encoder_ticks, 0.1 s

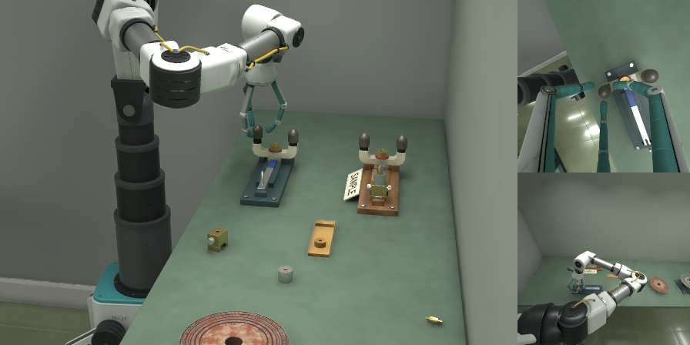R joints 68 64 -70 126 -89 84 -61, 346 -147 107, -6 24 -97, 50 -83 -24, 42, tips 0 -28 199, 24 13 199, -24 14 200. Torso joints 374. Base. Camera 481 -2004 795, -6 91 -40, 100 7 -1
2825,2776,1247,3481,1034,3007,1355,42,0,-28,199,24,13,199,-24,14,200,374,0,0,2048

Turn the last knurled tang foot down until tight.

2887,2668,1209,3504,953,3140,1187,34,0,-24,198,19,11,198,-18,11,198,374,0,0,2048
